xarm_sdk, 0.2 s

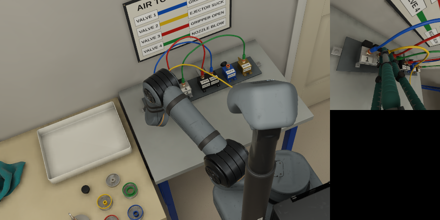R 692 154 94, 77 -32 -55, 51 -21 83, 15. Base. Camera -339 367 1403, 57 -11 -81, -35 -93 -13
arm.set_servo_cartesian([691.8, 154.5, 94.3, 123.6, 0.1, 67.4])
arm.set_gripper_position(102)
base.move(0.0, 0.0, 0.0)

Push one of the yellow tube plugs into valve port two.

arm.set_servo_cartesian([690.5, 155.0, 87.4, 123.8, 0.2, 67.5])
arm.set_gripper_position(41)
base.move(0.0, 0.1, 0.0)
